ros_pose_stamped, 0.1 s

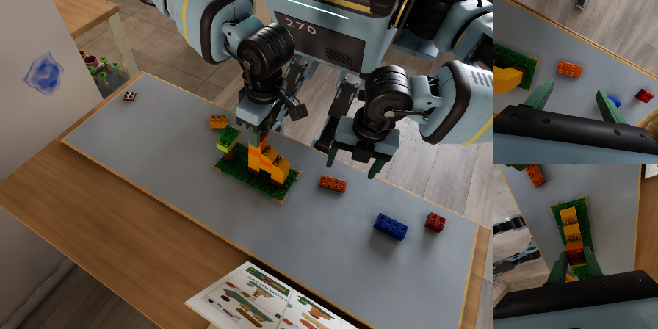R 496 40 151, 0 -1 -100, 100 0 0, 30. L 435 240 107, 1 1 -100, -22 98 0, 80. Base. Camera 877 240 660, -49 -29 -82, -53 85 1
right_pose: {position: {x: 0.4960, y: 0.0404, z: 0.1510}, orientation: {x: 0.707, y: 0.707, z: -0.003, w: 0.002}}
right_gripper: {position: 0.0304}
left_pose: {position: {x: 0.4346, y: 0.2396, z: 0.1074}, orientation: {x: -0.109, y: 0.994, z: 0.002, w: 0.005}}
left_gripper: {position: 0.0804}
base: {forward: 0.0000, left: 0.0000, turn_left: 0.000}

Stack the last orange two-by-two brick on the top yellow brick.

right_pose: {position: {x: 0.4961, y: 0.0403, z: 0.1410}, orientation: {x: 0.707, y: 0.708, z: -0.004, w: 0.002}}
right_gripper: {position: 0.0004}
left_pose: {position: {x: 0.4355, y: 0.2392, z: 0.1065}, orientation: {x: -0.109, y: 0.994, z: 0.002, w: 0.004}}
